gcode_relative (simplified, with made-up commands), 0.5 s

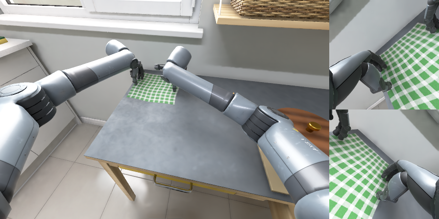R 728 -56 803, -1 0 -100, 99 -14 -1, 43, tips 17 17 123, 26 77 124, 6 77 124, -13 40 67. L 781 147 805, -1 0 -100, -96 28 1, 44, tips 16 -17 123, 26 -77 125, 6 -77 124, -13 -40 67. Base. Head 0 45. Camera 132 0 1219, 71 0 -71, 0 -100 0

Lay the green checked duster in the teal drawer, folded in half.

T1 G91 G1 X0.6 Y0.4 Z-4.1 A0.0 B0.0 C0.0 S43.3
T2 G91 G1 X0.7 Y-0.1 Z-4.7 A0.0 B0.0 C0.0 S43.6
